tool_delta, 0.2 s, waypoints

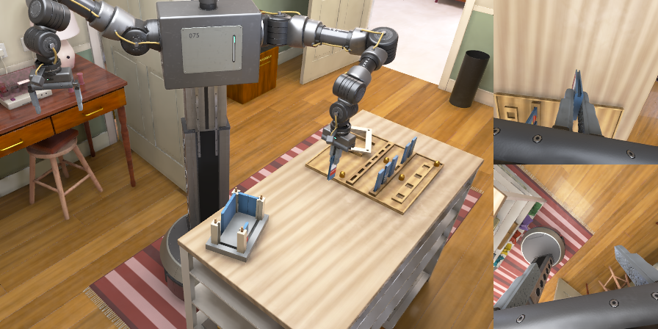R -550 695 1173, 0 100 0, -98 0 -22, 110. L 345 939 1270, 0 100 0, -70 0 72, 8. Base. Camera 1141, 2 61 79, 100 -3 0

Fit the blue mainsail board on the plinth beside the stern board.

R500501501500500500500 L560508490500500491492 B500500500
